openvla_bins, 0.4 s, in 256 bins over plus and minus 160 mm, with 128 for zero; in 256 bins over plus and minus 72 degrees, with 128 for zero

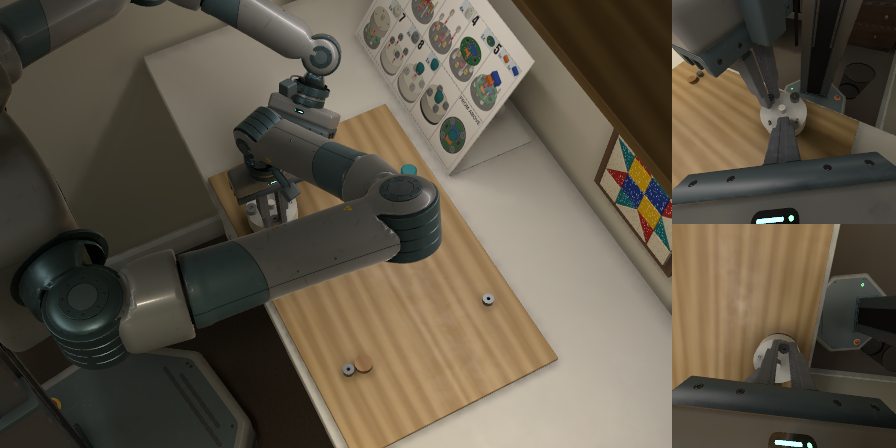R -114 -11 1716, 3 52 86, -91 36 -19, 19. L -104 -71 1752, -30 91 28, -89 -37 26, 0. Base. Camera 1534, -2 -52 -86

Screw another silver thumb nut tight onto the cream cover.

128 128 128 130 169 196 26 128 128 128 128 128 128 0 128 128 128
